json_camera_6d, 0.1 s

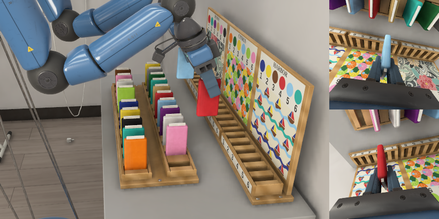R 117 -50 936, 39 79 47, -16 -44 88, 20. L 74 -164 1166, 39 79 47, -16 -44 88, 20. Base. Camera 1412, 3 -90 -44
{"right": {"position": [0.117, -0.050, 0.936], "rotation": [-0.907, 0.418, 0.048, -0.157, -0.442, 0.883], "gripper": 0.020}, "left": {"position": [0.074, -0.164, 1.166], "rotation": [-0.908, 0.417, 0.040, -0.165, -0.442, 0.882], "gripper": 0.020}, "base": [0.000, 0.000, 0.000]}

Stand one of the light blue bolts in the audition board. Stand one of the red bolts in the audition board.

{"right": {"position": [0.154, -0.033, 0.907], "rotation": [-0.906, 0.421, 0.050, -0.156, -0.440, 0.885], "gripper": 0.000}, "left": {"position": [0.112, -0.146, 1.137], "rotation": [-0.906, 0.421, 0.043, -0.162, -0.439, 0.884], "gripper": 0.000}, "base": [0.000, 0.000, 0.000]}
